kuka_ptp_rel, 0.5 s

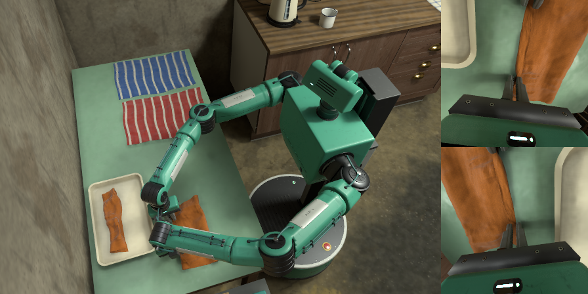R joints 87 -4 -90 46 98 -94 -38, 682 75 821, -21 3 -98, 98 -3 -21, 8. L joints 102 28 -118 69 118 -82 -57, 686 216 823, -21 -4 -98, -98 2 21, 7. Torso joints 498. Base. Camera 721 729 2139, -20 -56 -80, -95 31 2

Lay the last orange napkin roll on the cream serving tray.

R: PTP_REL {A1 0.49, A2 0.94, A3 -0.27, A4 2.41, A5 -0.86, A6 1.22, A7 1.31}
R: GRIP(16.1)
L: PTP_REL {A1 0.60, A2 0.64, A3 -0.02, A4 1.58, A5 -1.15, A6 1.38, A7 0.97}
L: GRIP(15.6)
